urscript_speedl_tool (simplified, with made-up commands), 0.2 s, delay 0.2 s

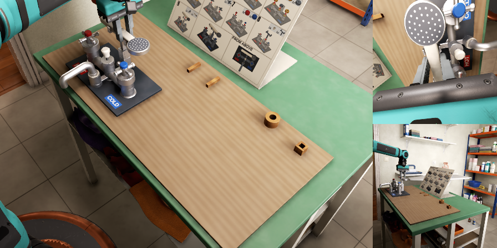R -166 636 834, 0 100 -1, -75 0 -66, 23. Camera 790, 1 78 63, 100 -1 0

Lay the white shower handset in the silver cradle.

speedl(in_tool([0.000, 0.000, 0.000, 0.00, 0.00, 0.00]), a=5)
rq_move(171)
